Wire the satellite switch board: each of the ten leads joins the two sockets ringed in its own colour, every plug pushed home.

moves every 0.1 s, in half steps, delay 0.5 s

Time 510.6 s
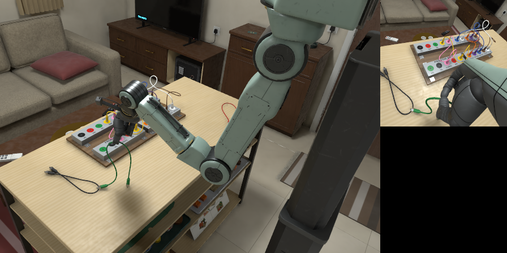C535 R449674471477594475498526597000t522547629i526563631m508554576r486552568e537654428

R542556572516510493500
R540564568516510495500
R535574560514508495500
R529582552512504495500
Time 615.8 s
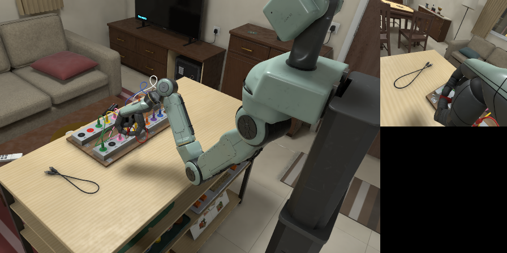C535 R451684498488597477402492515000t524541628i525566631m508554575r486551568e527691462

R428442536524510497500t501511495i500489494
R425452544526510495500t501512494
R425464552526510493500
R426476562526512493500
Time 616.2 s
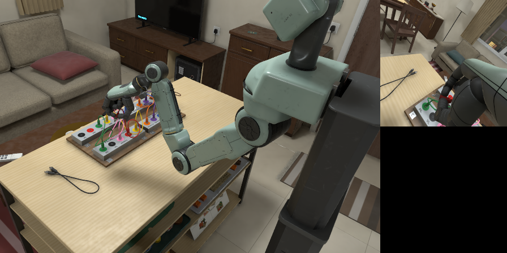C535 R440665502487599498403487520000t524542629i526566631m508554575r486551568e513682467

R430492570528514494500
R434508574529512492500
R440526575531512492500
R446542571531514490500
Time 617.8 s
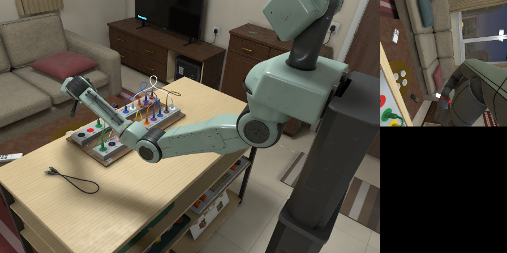C535 R396674539525568569410490543000t523542629i525566631m508554575r486551568e484664455

R500528492508500496500
R500510498t501510495i502490494
Rt501511495i502489494
Rt501508496i502492495r500501499
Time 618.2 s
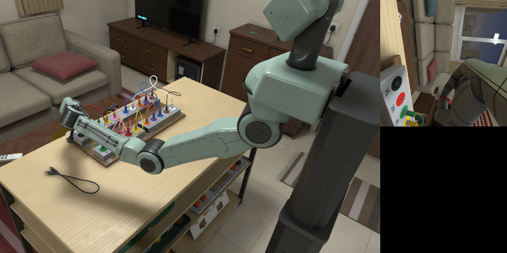C535 R396691535534552578411490545000t523542629i525565631m508554575r486551568e485669448

R500498500t500505498i501495497
hold
R500498500
hold
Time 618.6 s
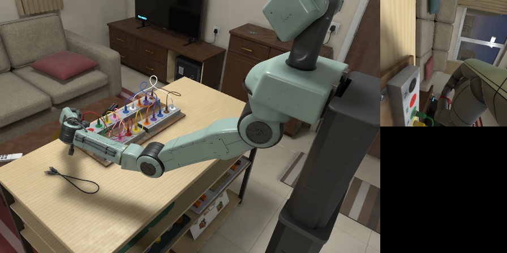C535 R396697533535546582411489544000t523542629i525565631m508554575r486551568e486670446

hold
hold
R504516506502496494500
R507530514503492486500
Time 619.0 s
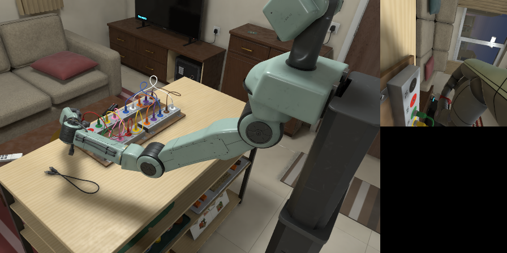C535 R396697533535546582411490544000t523541629i525566631m508554575r486552567e486670446

R511536521503492482500
R513528525503492486500
R513522525502494492500
R513516523
R509512515
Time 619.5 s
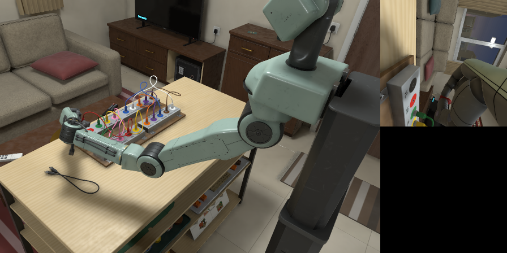C535 R397698534535545582410491543000t523541629i525566631m508554575r486552567e486670446

R506512508
R502510504
R500508500
R500506500
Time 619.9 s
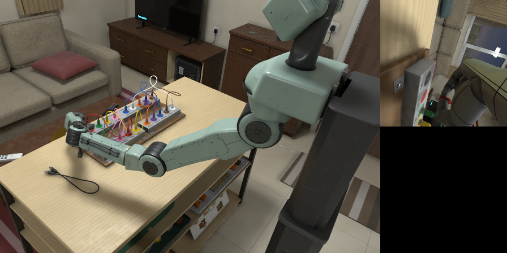C535 R399705539535539585408499538000t523541629i525566631m508554575r486552567e488671448

R500506500
R500506500
R500506500
hold
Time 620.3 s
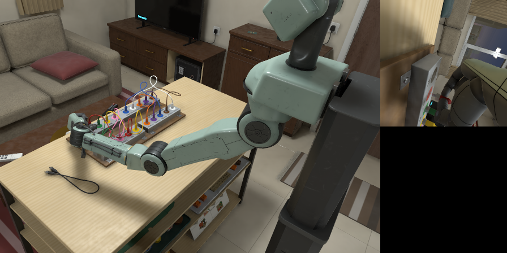C535 R401707541535539585407499538000t523541629i525566631m508554575r486552567e488671450

Ri502494496
Rt501507497i502492496
Rt501508496i501491495
Rt501509496
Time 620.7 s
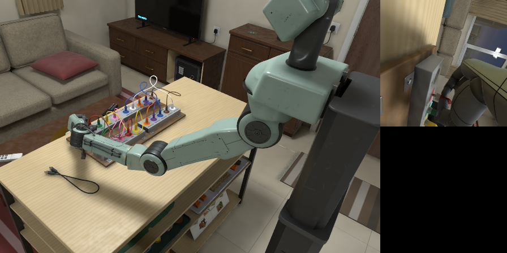C535 R400709541535539585407499538000t523541629i525566631m508554575r486552567e488671450

Rt502512494i502488492m500500501r500499501
Rt503517491i504484489
R502504500i504483489
R502508500t503518491i504482489
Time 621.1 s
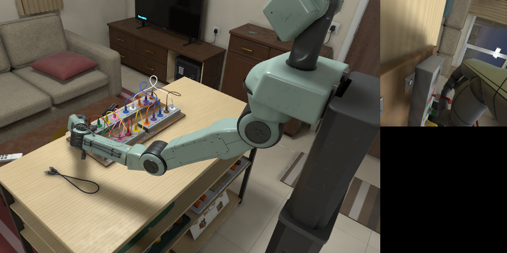C535 R400709541534539585407499538000t523542629i526566631m508554575r486552567e488671450

R502512498
R502512498t502518491m500500499
hold
hold
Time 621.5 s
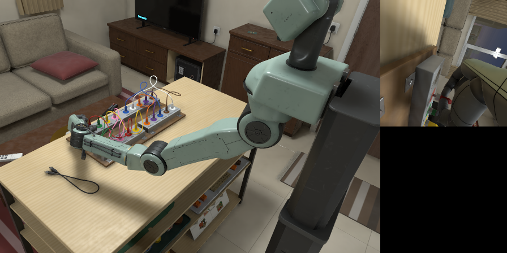C535 R401709541535539585407499538000t523542629i525566631m508554576r486551567e488671450

R502514500t503520489i505479486
R504520500t503521488i505479485r500501500
R504524500
R504528498
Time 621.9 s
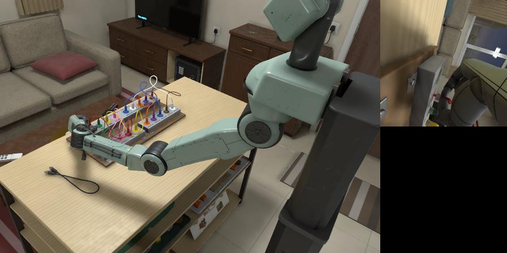C535 R401710541534539585407499538000t523542629i525566632m508554576r486551568e488671450

R506532498
R506530498
R508536498
R508540498
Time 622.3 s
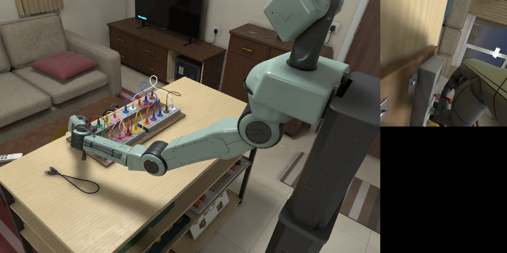C535 R401710541534539585407498538000t523542629i525566632m508554575r486551568e488671450

Re506512498
R508538500
R506528500
R504520500
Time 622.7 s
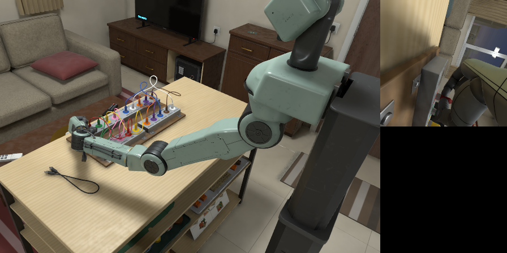C535 R401711541534539586407498538000t522543628i525566632m508554575r486552568e488671450

R504518500
hold
hold
R504508500t502517491i504481488r500500499
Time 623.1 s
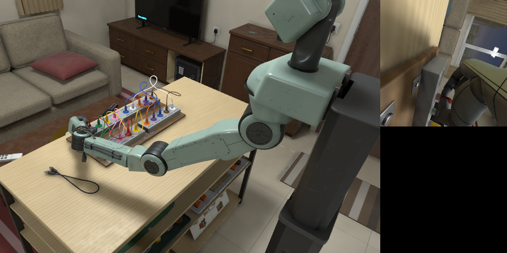C535 R401711541534539586407497538000t522543628i524566632m508554575r486552568e488672450

R502498500t501513493i503485491
R502492500t501509495i502489493
R502488500t500507497i501491495
R502482500t500505497i501492496
R502478500i501494496
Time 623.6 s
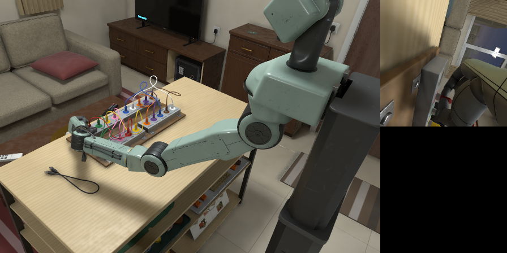C535 R401711541534539585407498538000t522543629i525566632m508554575r486552568e488672449

R502478500t499504498i501494497r500500501
Rt498503498i501495497m500500501r500499501
Rm500500503r500499502
Ri501495497r500499503
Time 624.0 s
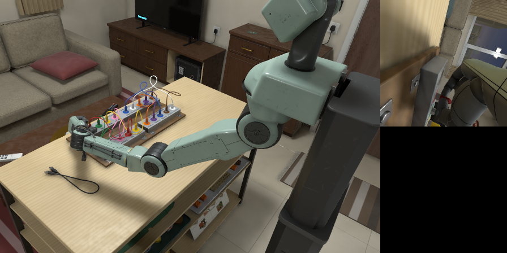C535 R401711541535539585407499538000t523542629i524566632m508554575r486552567e489673449

Rt499502499m500499504r500499503
R502496500i501496498r500499503
R502498500i501497498
Rt500501500i500499500m500501499r500500499
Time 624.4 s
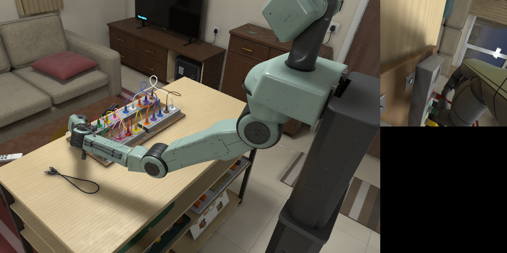C535 R401708541535539585407499538000t524542629i524566632m508554575r486552567e489673449

R502498500t500499500i499500500m500501498r500501498
hold
Rt500498500i500501500
Rt500498500
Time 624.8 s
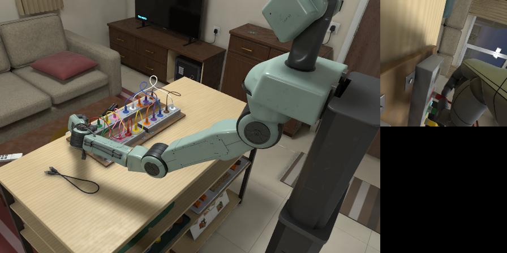C535 R401708541535539585407499538000t523542629i525566632m508553580r487550571e489673449

Rt500496500i500503499
Rt500496500i499507499m500499503r500499503
Rt499498500i499508498m500499506r500498506
Rt499501500i499504499m500499508r500498507
R498498496t499500500i500502500m500500507r500499506
R493494482t500498500i500502500m499500505r500499504
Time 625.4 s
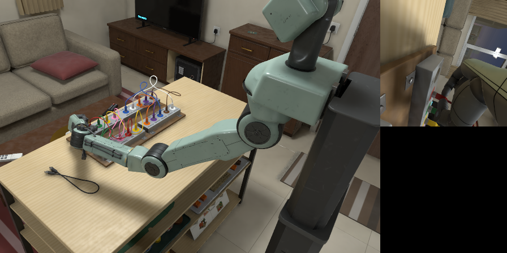C535 R401708541535539585407499538002t523540629i524568632m508554578r487551570e489673449

R486488463
R479480449
R475472441m500500501r500500501
R474462426
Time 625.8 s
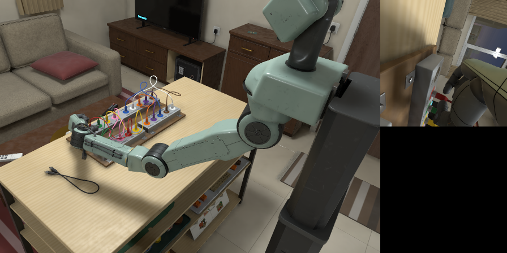C535 R401708541535539585407499538008t522537629i524576630m508553584r487549575e489673449

R478456421
R494462430492502502500
R509472442482502505500
R523478451472500506500
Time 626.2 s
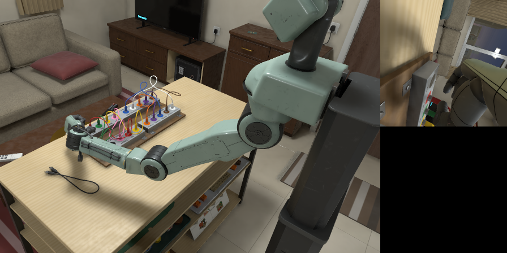C535 R399706534534539585407499538010t522536629i524578631m508553589r487548579e488674446

R531480454465498508500
R537480454465496508500
R541482452465492508500
R541488454463490508500
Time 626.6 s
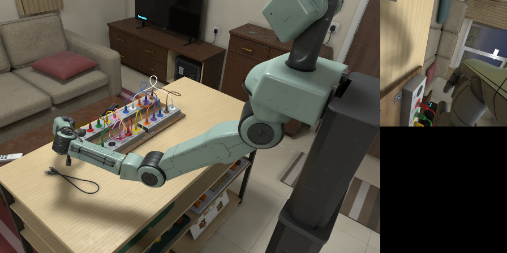C535 R394697517534542584407499538011t522535629i524578631m508552589r487548580e487674438

R541494456463490508500
R538500458466490506500
R536506458466490506500
R534512462466488506500
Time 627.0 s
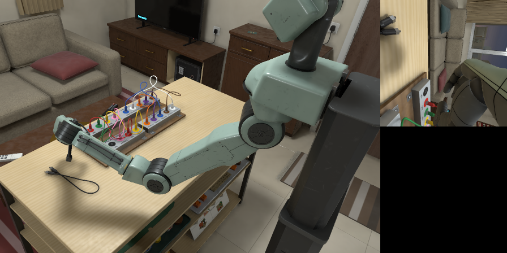C535 R400693506529562573406502535011t522535629i524578631m508552589r487548580e492680436

R534518464463488508500
R534524464463488508500
R532530464466488506500
R532534466466488506500
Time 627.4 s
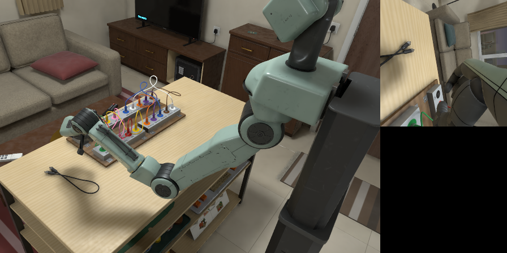C535 R408693495519580557403504526011t522535629i524578631m508552589r487548580e499685437

R532538466464488506500
R532540464464488506500
R532540464463488508500
R532540466463488508500
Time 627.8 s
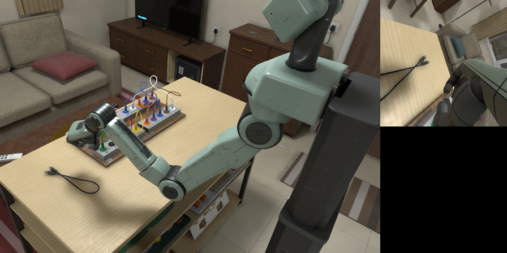C535 R415696485509593536401503515011t522535629i524578631m508552589r487548580e506690440

R530538466466490506500
R524532473472492504500
R517524481480494505500
R509512490488496503500
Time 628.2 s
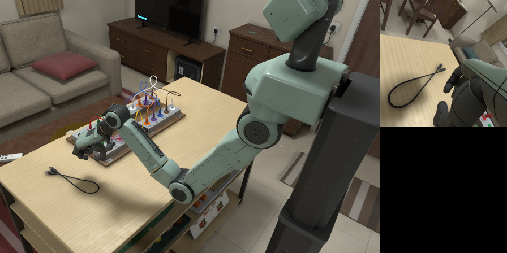C535 R422705475502599512400501504011t522535629i524578631m508552589r487548580e515694441

hold
hold
hold
hold
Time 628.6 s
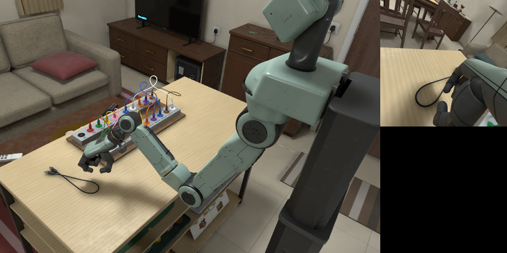C535 R428712467497599488400496496011t522535629i524578631m508552589r487548580e524698441

hold
R503518490500502498500
R505536480500504498500
R505544476500504500500
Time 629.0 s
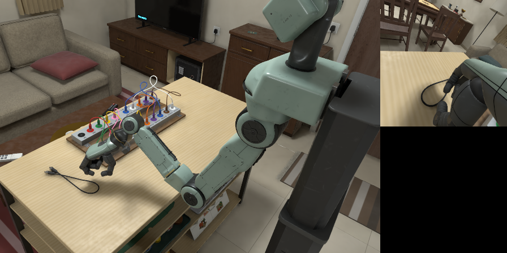C535 R429714465496598482400495495011t522535629i524578631m508552589r487548580e526699441

R505544478500504500500
R503536486
R502526494
R500522498
R500520498
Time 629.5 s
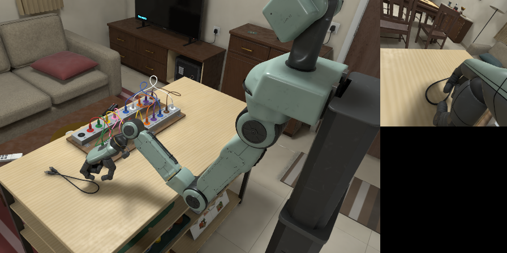C535 R429719463496598482400496497011t522535629i524578631m508552589r487548580e528700439

R502512498
hold
Rt500502501i500497500
Rt500503501i500495500
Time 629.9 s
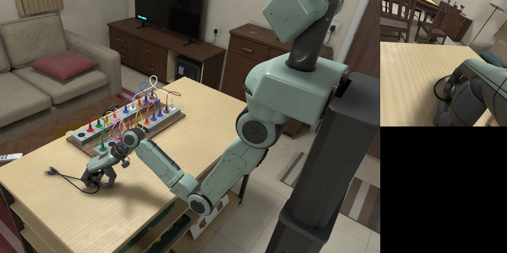C535 R430726460496598482400496498011t522535629i524578631m508552589r487548580e532702436

hold
Ri501495500
Rt500502501i501495500
Ri501495500
Rt500502501i500495500
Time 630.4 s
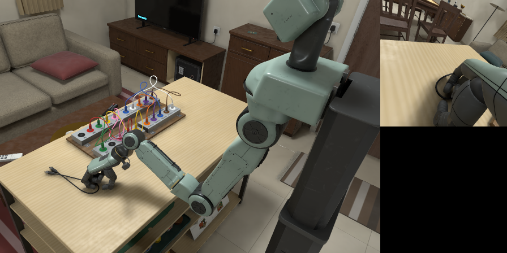C535 R430727460496598483400496498009t522537627i524577631m508552589r487548580e533702435

Rt500502501i500495500
Rt499503501i500495500
Rt500503501i501495500
R498508500t500504501i501495499
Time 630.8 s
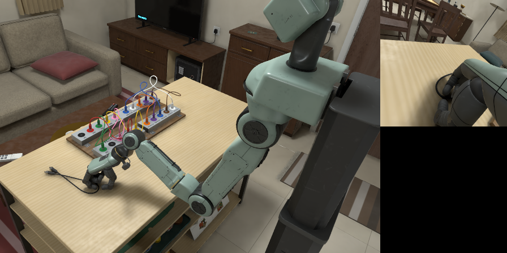C535 R430727460496598483400496498003t522539627i525570631m508552589r487548580e533702435

Ri501495499
Rt499503501
Rt499503501
Rt499504501
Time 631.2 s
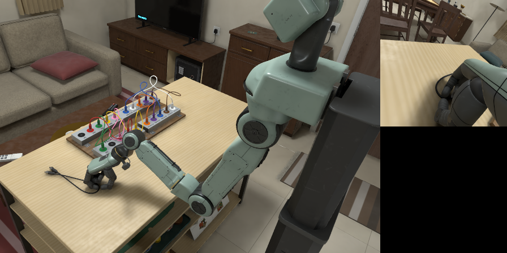C535 R430727460496598483400495498000t523541628i525565631m508552589r487548580e533702435

Rt500499500i500499499
Rt500502499i500497498m500500499r500500499
Rt500504498i501494496m500500496r500500497
Rt500506498i501493496r500500496
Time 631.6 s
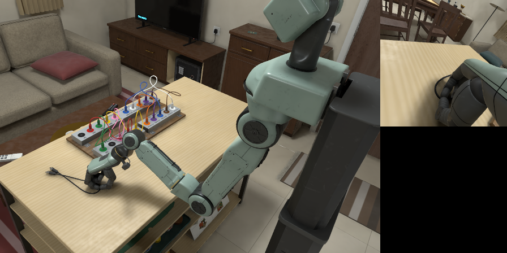C535 R430727460496598483400495498000t523544628i526561631m508552589r487548580e533702435

Rm500500496
R500504500m500500496r500500496
R500496500m500500496
R500486500m500500496r500500497
R500478500m500500496r500501497
R500474500t500504499i501495497m500500496r500501497
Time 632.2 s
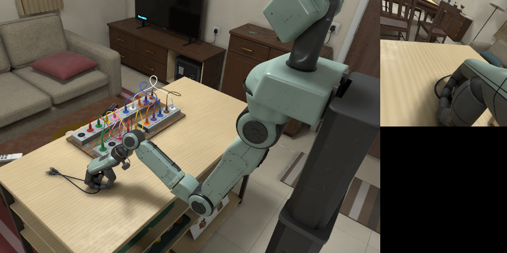C535 R430727460496598483400495498000t523544628i525561630m508553586r487548577e533702435

R500472500t500502500i501497498m500501497
R498478500m500501500r500502499
R500488500m500500502r500501500
R500496500r500501501
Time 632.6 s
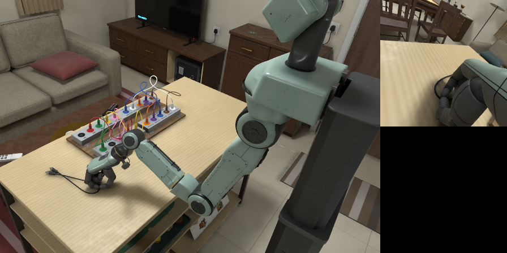C535 R430726460496598483400496498000t523544628i525561631m508553582r487548573e532702435

R500500500
Rm500500501r500500501
hold
hold
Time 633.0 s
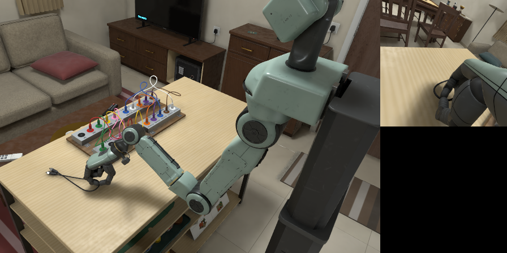C535 R430721460496598483400495498000t523544628i526561631m508553578r487550570e531701436

R500502500
hold
hold
hold
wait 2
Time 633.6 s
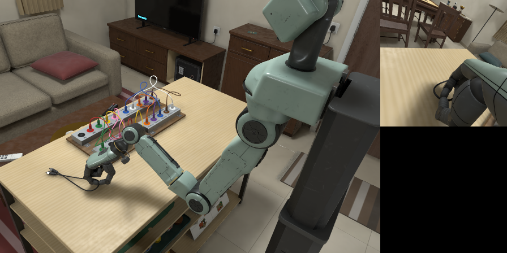C535 R430720460496598482400495498000t523544628i526561631m508553580r487550571e530701436

hold
Re502494498
Re504488496
R500502500e506484496
Re508482496
Re508478494
Re508476494
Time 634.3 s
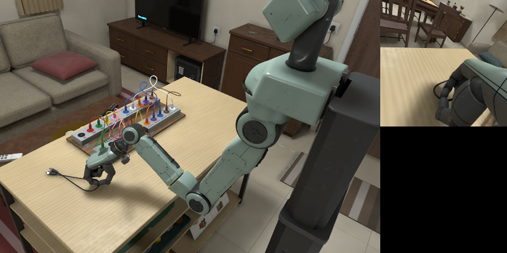C535 R430721460496598482400496498000t523544628i526561631m508553580r487550571e530701436

Re510472495
Re510468495
Re510466495
Re510464495
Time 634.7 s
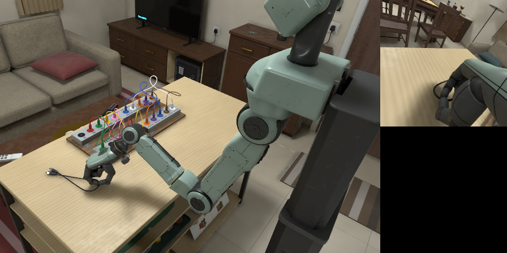C535 R430721460496598482400496498000t523544628i526561631m508553580r487550571e532698436

Re510462495
Re508462494
Re508462494
Re506462496
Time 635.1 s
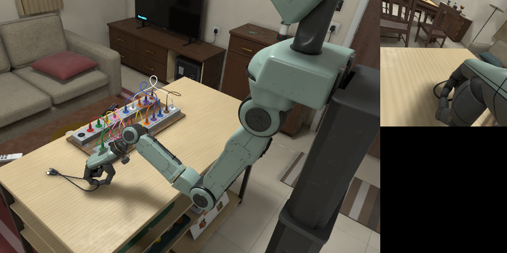C535 R430721460496598482400496498000t523544628i526561631m508553580r487550571e533692435

Re506462496
Re504462496
Re504462496
Re504462498
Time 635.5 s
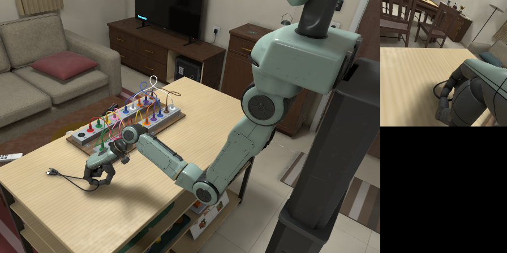C535 R430721460496598482400496498000t523544628i526561631m508553580r487550571e535683434

Re502462498
Re502462498
Re502462498
Re500460500
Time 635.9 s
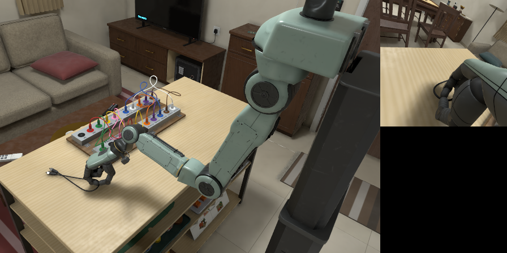C535 R430721460496598482400496498000t523544628i526561631m508553580r487550571e536675433

Re498458500
R500498500e498462500
Re498470500
Re498478500
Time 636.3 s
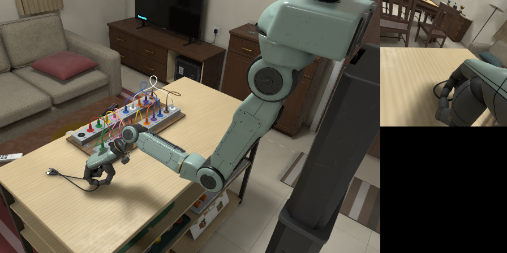C535 R430721460496598482400496498000t523544628i526561631m508553580r487550571e537666433

Re498484500
hold
R500498500e500490500
hold
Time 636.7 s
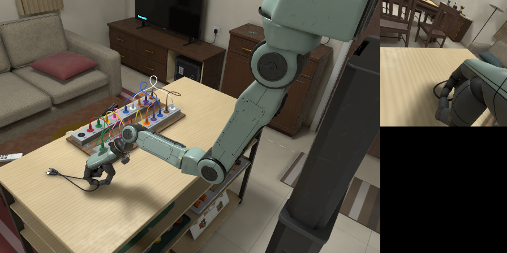C535 R430721460496598482400496498000t523544628i526561631m508553580r487550571e536658433

hold
hold
hold
R484482505500506500500
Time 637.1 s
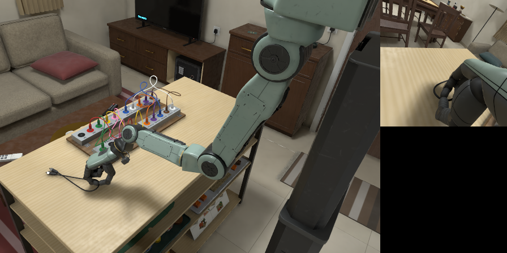C535 R430721460496598482400496498000t523544628i526561631m508553580r487550571e536654433

R463462512500512498500
R443442519498520498500
R433434522498526498500
R428428526498528500500t500503499i500496497
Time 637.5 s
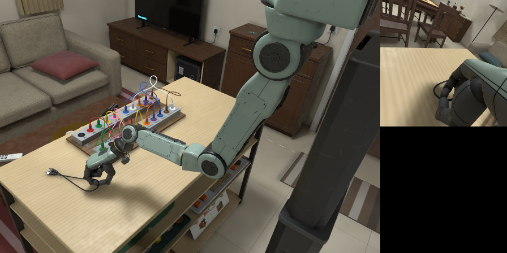C535 R430721460496598482400495498000t523544628i526561631m508553580r487550571e536653433

R429424524500528500500
R429422524500530500500
R429422522500530502500
R435420522500530502500t500504499i501495497m500500499r500500499
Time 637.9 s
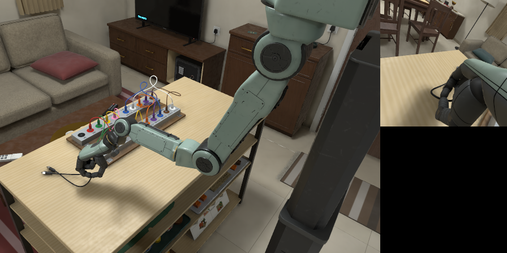C535 R420711463495598482401497510000t523544629i526561631m508553580r487550571e531651435

R441414521500532502500t500504498m500500498r500500498
R453410515500534502500t500505498i501494496m500500497r500501497
R469410510500534502500i502493496m500501497
R494416504502536500500t501506497
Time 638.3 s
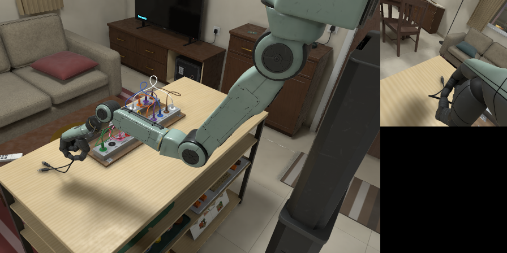C535 R404695469491598483405497532000t522544628i525562631m508553580r487550571e520647438

R518424497500538500500i501493495m500501498
R549438489500538498500r500500499
R573450482500536496500
R590464475498534496500
